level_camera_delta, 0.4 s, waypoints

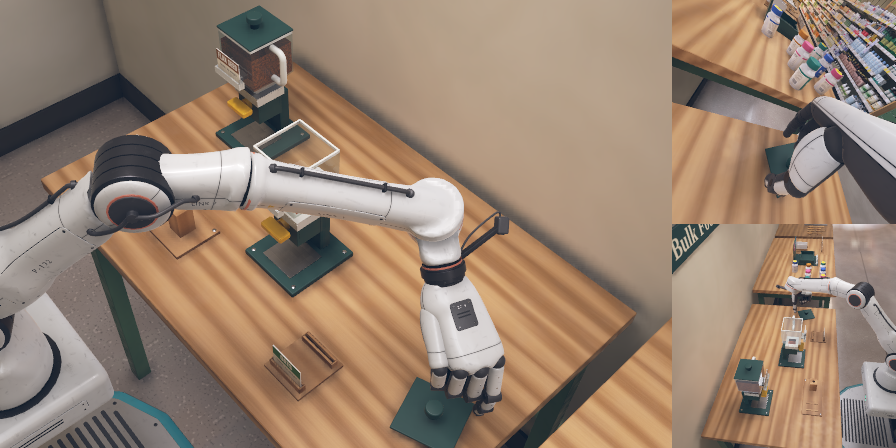R 217 1095 640, 1 100 0, 35 0 -94, 54, tips 22 15 176, 21 118 178, 9 62 105, -14 57 94, -30 56 85. Base. Camera 1169, 1 75 66, 100 -1 0

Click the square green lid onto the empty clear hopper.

R461496473500533501476t500518500i500486500m500500500r500500500l499500499
